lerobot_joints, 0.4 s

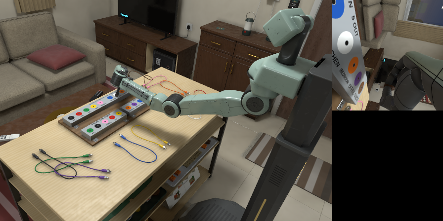R joints -11 57 44 -65 -68 1, 896 -60 117, 1 -89 -45, 99 -4 10, 0, tips 23 41 129, 25 66 131, 8 54 75, -13 52 67. Torso joints 468. Base. Camera -179 964 931, 49 -65 -58, -76 -64 9
{"j1.pos": -11.5, "j2.pos": 57.2, "j3.pos": 44.4, "j4.pos": -65.3, "j5.pos": -67.9, "j6.pos": 0.8, "grip.pos": 0, "thumb_x.pos": 22.8, "thumb_y.pos": 41.2, "thumb_z.pos": 129.2, "index_x.pos": 24.7, "index_y.pos": 65.6, "index_z.pos": 131.1, "middle_x.pos": 7.8, "middle_y.pos": 54.3, "middle_z.pos": 75.2, "ring_x.pos": -13.4, "ring_y.pos": 51.9, "ring_z.pos": 66.8, "t1.pos": 467.8, "forward.pos": 0.0, "left.pos": 0.0, "turn_left.pos": 0.0}

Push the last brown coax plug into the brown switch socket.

{"j1.pos": -11.1, "j2.pos": 57.9, "j3.pos": 39.9, "j4.pos": -67.5, "j5.pos": -67.1, "j6.pos": 2.9, "grip.pos": 0, "thumb_x.pos": 23.2, "thumb_y.pos": 47.3, "thumb_z.pos": 127.2, "index_x.pos": 25.7, "index_y.pos": 59.5, "index_z.pos": 127.2, "middle_x.pos": 7.8, "middle_y.pos": 54.3, "middle_z.pos": 75.1, "ring_x.pos": -13.4, "ring_y.pos": 51.9, "ring_z.pos": 66.7, "t1.pos": 467.8, "forward.pos": 0.0, "left.pos": 0.0, "turn_left.pos": 0.0}
